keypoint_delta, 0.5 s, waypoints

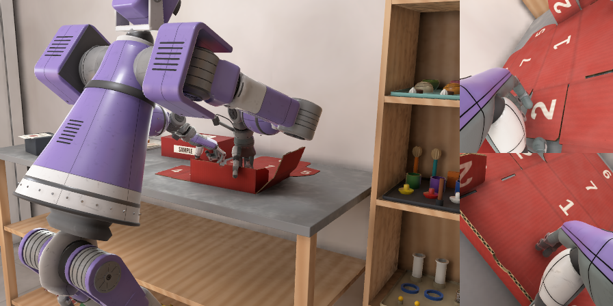R 33 396 1458, -8 93 -36, 24 37 90, 96, tips 15 -9 123, 24 106 124, 6 103 125, -10 40 66. L -67 432 1735, 17 98 10, -98 18 -3, 29, tips 15 -16 107, 16 -77 108, 6 -43 74, -10 -40 66. Base. Camera 433, 0 21 98, 100 -1 0

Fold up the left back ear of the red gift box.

R502519501497489491493501487t499502501i499500499m504525494r500500500 L510491496487500507496502507t501500500i501500500m500500500r500500500 B500500500
